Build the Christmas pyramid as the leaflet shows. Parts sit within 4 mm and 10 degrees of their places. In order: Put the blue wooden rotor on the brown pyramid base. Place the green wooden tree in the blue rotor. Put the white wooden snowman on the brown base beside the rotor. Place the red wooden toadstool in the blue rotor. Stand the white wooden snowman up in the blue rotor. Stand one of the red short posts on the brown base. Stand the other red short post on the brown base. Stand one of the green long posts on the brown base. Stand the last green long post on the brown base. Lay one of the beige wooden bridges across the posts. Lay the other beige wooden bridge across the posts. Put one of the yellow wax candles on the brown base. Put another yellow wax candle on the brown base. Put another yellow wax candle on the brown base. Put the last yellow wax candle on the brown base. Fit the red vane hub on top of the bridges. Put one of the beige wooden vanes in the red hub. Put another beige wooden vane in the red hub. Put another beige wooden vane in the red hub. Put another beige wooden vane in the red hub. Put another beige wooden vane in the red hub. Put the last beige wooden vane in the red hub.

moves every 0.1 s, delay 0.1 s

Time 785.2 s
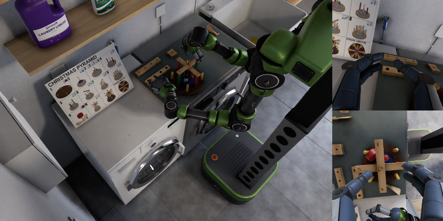C559 R541780502520598508570492429064t500459645i512539646m488540646e619766485 L488805481436522574572481567021t500520645i512482647m488482646e595786410

R520516542470501509500 L511479501520504463500
R509521547468499507500 L511479501520504463500
R498525549468497504500 L511479501520504463500
R491528548467495501500 L511480501520504463500
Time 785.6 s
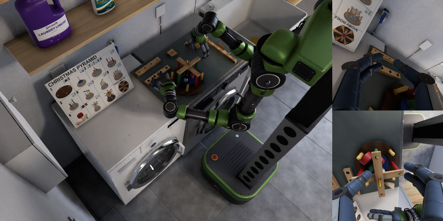C559 R549785514510596474571474434065t500458645i512540646m488541646e627771500 L492799481451528583557438555021t500520645i512482647m488482646e594786410

R484530543468494499500 L511480501520504462500
R480531538468494497500 L511480501520504463500
R477530528471494496500 L511481500519504466500
R476529519474495495500 L511482500517504470500
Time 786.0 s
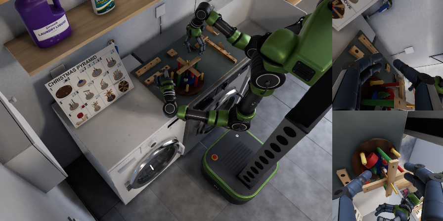C559 R543794526516581444573452451065t500458645i512540646m488541646e621762514 L495793482465526590528411537021t500520645i512482647m488482646e595786410

R476527510478495495500 L510484500515503473500
R479524503483497496500 L509485500513502477500
R483519498488498498500 L508487500510502482500
R491512497 L506491500
